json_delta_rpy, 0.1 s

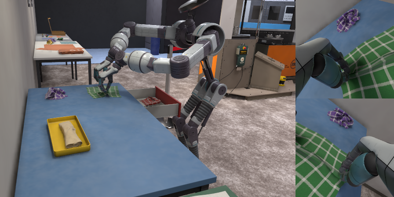R 799 -133 900, 2 -1 -100, 100 3 2, 0, tips 20 49 152, 30 65 155, 6 63 154. L 809 87 899, 1 1 -100, -100 -3 -1, 0, tips 22 -51 152, 32 -66 154, 5 -65 153. Base. Camera 1183 1773 1433, -36 -87 -33, -93 37 4

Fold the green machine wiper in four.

{"right": {"position": {"x": 0.0, "y": -0.1, "z": -1.4}, "rotation": {"roll": 0.0, "pitch": -1.6, "yaw": 0.1}, "grip": 0.06, "thumb": {"thumb_x": -0.6, "thumb_y": -7.1, "thumb_z": 0.7}, "index": {"index_x": -0.2, "index_y": 5.1, "index_z": 0.2}, "middle": {"middle_x": 0.0, "middle_y": 6.9, "middle_z": 0.4}}}
